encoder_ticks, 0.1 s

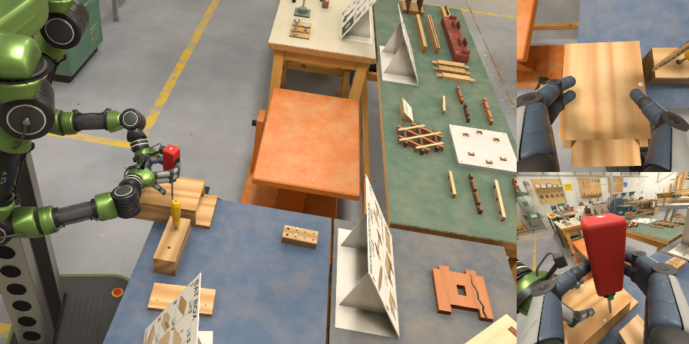R joints -13 -28 127 81 -73 16, 384 27 1052, 71 69 -14, 70 -72 0, 36, tips 0 -23 143, 12 29 147, -12 30 147. L joints -4 -32 130 45 -77 58, 371 114 907, 61 -12 -79, -30 -95 -8, 78, tips 0 49 145, 12 -46 147, -12 -47 147. Torso joints 677. Base. Camera 454 -1262 2108, 13 76 -64, 99 -9 9
1906,1725,3488,2971,1216,2226,36,0,-23,143,12,29,147,-12,30,147,2002,1682,3522,2556,1177,2713,78,0,49,145,12,-46,147,-12,-47,147,677,0,0,2048

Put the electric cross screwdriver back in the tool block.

1943,1723,3493,2964,1286,2219,21,0,8,128,12,0,136,-12,0,136,2002,1682,3522,2556,1178,2712,78,0,49,145,12,-47,147,-12,-47,147,677,0,0,2048
